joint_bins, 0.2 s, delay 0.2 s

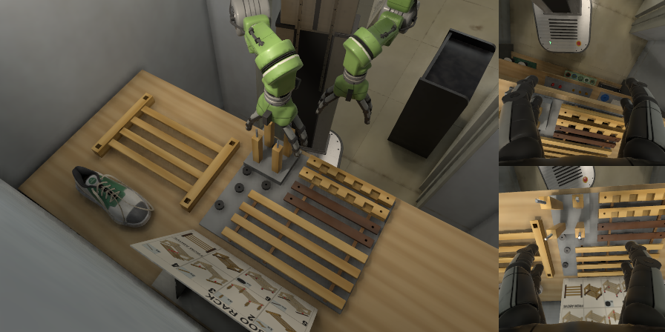R joints -28 -20 87 49 111 159 67, 438 -7 254, 0 0 -100, 31 95 0, 126, tips 18 -74 147, 18 74 147, -18 74 147, -18 -74 147. L joints -18 -40 13 141 116 153 43, 223 154 139, 0 0 -100, 0 100 0, 126, tips 18 74 147, 18 -74 147, -18 -74 147, -18 74 147. Torso joints 826. Base. Camera 953 109 1024, -46 -18 -87, -29 96 -4

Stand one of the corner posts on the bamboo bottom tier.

130 116 129 138 129 127 128 239 128 135 128 128 121 128 128 121 128 128 135 128 129 129 130 125 126 130 126 255 128 128 128 128 128 128 128 128 128 128 128 128 128 128 128 128
